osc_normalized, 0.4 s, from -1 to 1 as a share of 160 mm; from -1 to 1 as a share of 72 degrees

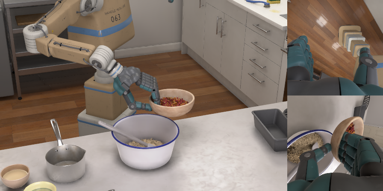R 550 -550 199, 66 28 -70, 61 35 72, 17, tips 0 -23 179, 43 20 183, 14 20 183, -14 20 183, -43 20 183. L 282 335 396, 0 0 -100, 0 -100 0, 156, tips 0 97 180, 43 -93 183, 14 -93 183, -14 -93 183, -43 -93 183. Camera 1281 -2058 1058, -41 80 -44, 89 45 -1

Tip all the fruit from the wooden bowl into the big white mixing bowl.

[-0.220, -0.528, 0.120, -0.076, 0.054, 0.031, 0.98, 0.000, 0.000, 0.000, 0.000, 0.000, 0.000, 0.000, 0.000, 0.000, 0.000, 0.000, 0.000, 0.000, 0.000, 0.000, 0.000, 0.000, 0.000, 0.000, 0.000, 0.000, -1.00, 0.000, 0.000, 0.000, 0.000, 0.000, 0.000, 0.000, 0.000, 0.000, 0.000, 0.000, 0.000, 0.000, 0.000, 0.000]
